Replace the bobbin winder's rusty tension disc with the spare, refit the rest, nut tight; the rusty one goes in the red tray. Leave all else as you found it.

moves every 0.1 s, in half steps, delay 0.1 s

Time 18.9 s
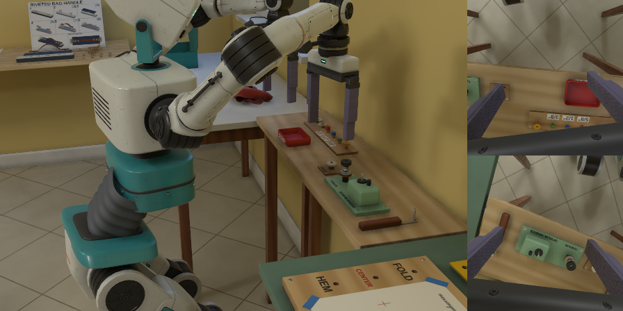C522 R551607549500600500456500590128e506549490 L528611633500600500456500590128e468555678

hold
B501500495
B505500483
B509500466
R502502498 B513499451
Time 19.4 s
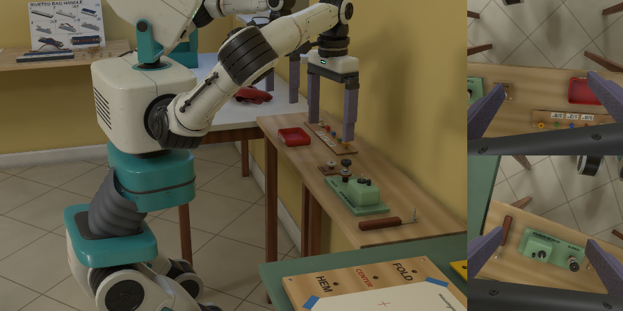C522 R551607541500600500462500593128e503549487 L534611628500600500462500593128e475555677

L502500498 B517499441
R500500498 B518499435
B518499433
L499500498 B517499437
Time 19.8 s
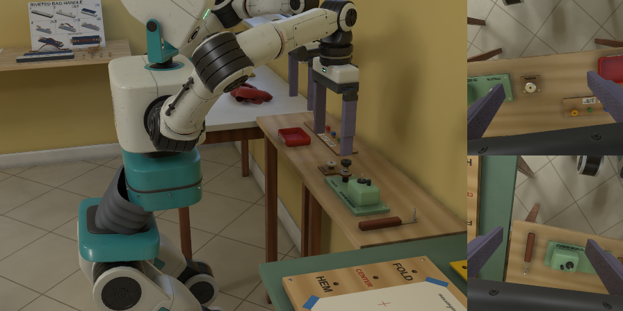C522 R548607523500600500479500598128e489550477 L546611611500600500479500598128e499555669

R499500498 L499500498 B515499445
R500500500 B512500457
B508500472
L499500503 B503500489
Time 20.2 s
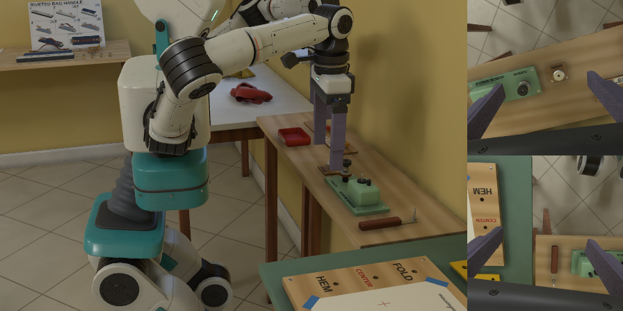C522 R543607510500600500492500600128e479550472 L554611597500600500492500600128e515555660

R502500504 L499500503
hold
hold
hold
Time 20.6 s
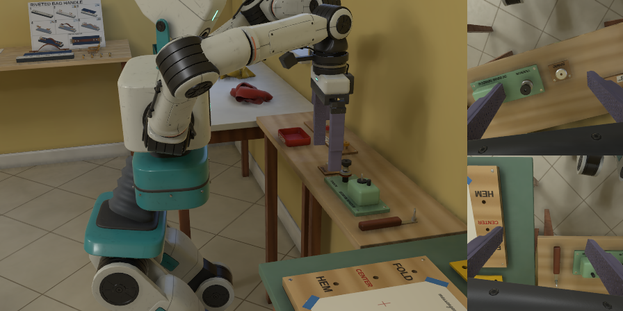C522 R543607510500600500493500600128e479549472 L553611597500600500493500600128e515555661

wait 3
R501500497500502500500
R501498493501504497500
R501496490503508496500
R499494487503512494500
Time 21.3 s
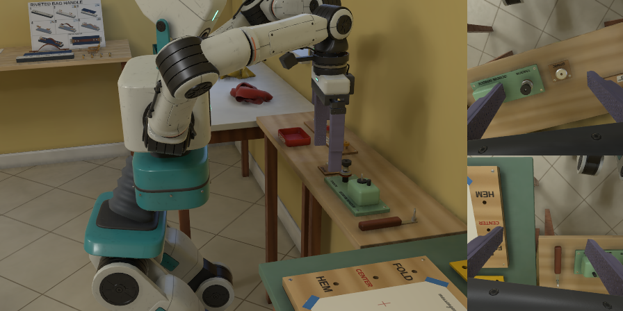C522 R543606509501600501495499600128e478550471 L554611597500600500493500600128e515555661

R499494482505514493500e476510486
R500494479507516492500e473512485
R502494478509520491500e472516481
R501494477510522490500e470522478
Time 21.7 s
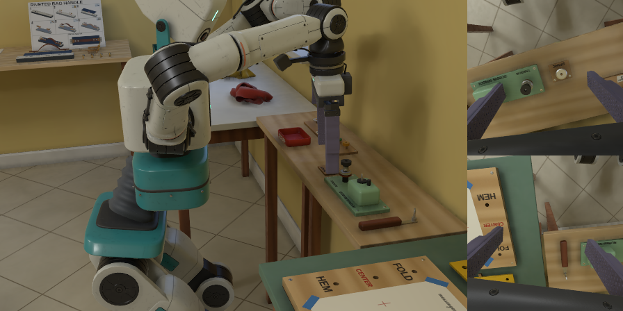C522 R544605505507600505506495600128e473553467 L553611597500600500493500600128e515555661

R502494474509524488500e467526477
R502496474512524489500e467532477
R504498477514526488500e469536476
R506498481516526487500e470542475
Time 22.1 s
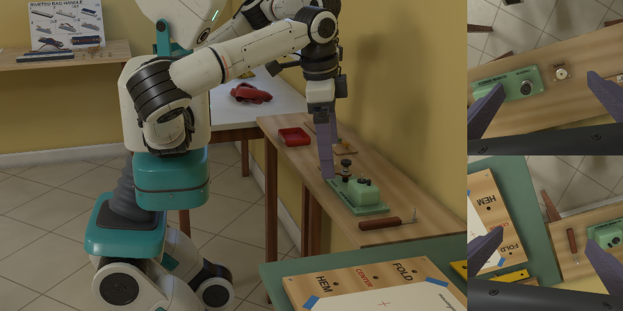C522 R544604499519597513526483595128e465560462 L554611597500600500493500600128e515555661

R507498485518526488500e475546475
R509502488521526488500e479548478
R511504494524526489500
R513504502525526491500
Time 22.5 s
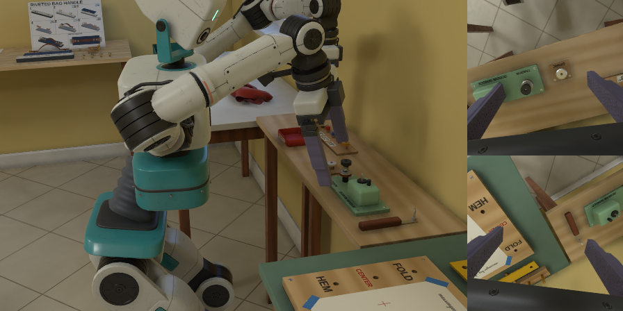C522 R546604497530593522540467586128e461572456 L553611597500600500493500600128e515555661

R515504507527524495500
R517508514529524498500
R517512518529524502500e517558489
R516516525530524509500e529558491
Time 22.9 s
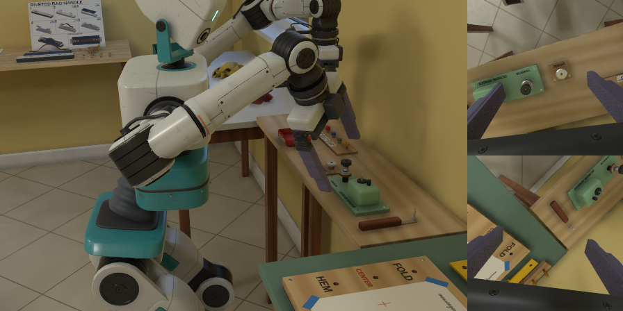C522 R550606499539585536555448565128e462585453 L553611597500600500493500600128e515555661

R515520531529526516500e537554493
R513522536529524523500e543546499
R511524542526524527500e549542503
R511524544524522530500e554534507 Le498500501
